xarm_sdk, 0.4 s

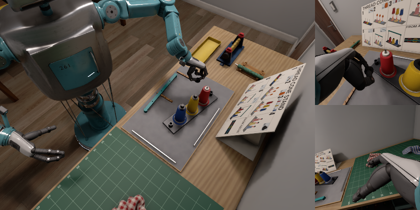R 448 -205 209, 10 86 -50, 99 -12 0, 96, tips 15 -12 123, 21 106 124, 4 106 125. L 484 481 107, 36 -13 -92, -35 -94 0, 4, tips 18 -33 106, 19 -60 107, 6 -44 63. Base. Camera 878 -73 860, -44 33 -84, 59 81 1
right.set_servo_cartesian([447.7, -205.0, 209.3, -179.6, -59.9, 82.7])
right.set_gripper_position(850)
right.move_thumb(15.0, -12.0, 123.1)
right.move_index(21.2, 105.6, 124.2)
right.move_middle(4.0, 106.3, 125.3)
left.set_servo_cartesian([484.5, 481.1, 107.0, -179.9, -22.4, -20.6])
left.set_gripper_position(37)
left.move_thumb(18.0, -33.1, 105.8)
left.move_index(18.8, -60.1, 107.4)
left.move_middle(6.3, -44.3, 63.2)
base.move(0.0, 0.0, 0.0)

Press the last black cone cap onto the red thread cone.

right.set_servo_cartesian([447.8, -205.0, 209.3, -179.7, -59.9, 82.7])
left.set_servo_cartesian([543.2, 473.0, 160.8, -179.7, -22.6, -38.2])
left.set_gripper_position(0)
left.move_thumb(18.6, -39.5, 102.4)
left.move_index(20.0, -53.1, 103.4)
left.move_middle(6.3, -43.9, 63.5)
base.move(0.1, 0.0, 0.0)
